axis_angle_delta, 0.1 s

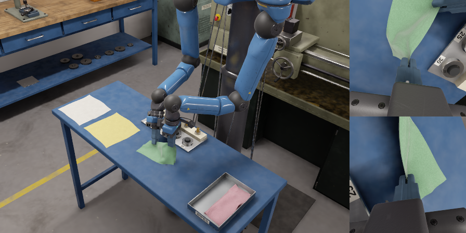R 442 -105 26, 47 33 -82, 88 -29 38, 2. L 456 12 93, -1 0 -100, -97 -25 1, 2. Base. Camera 1381 792 1141, -62 -51 -59, -65 76 3

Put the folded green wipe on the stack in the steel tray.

right position: 0.2 -0.1 0.3; rotation: -0.38 0.44 0.81 1.3; gripper: 0.0
left position: 0.2 0.1 0.2; rotation: 0.64 -0.64 -0.44 0.1; gripper: 0.0
base: 0.0 0.0 0.0
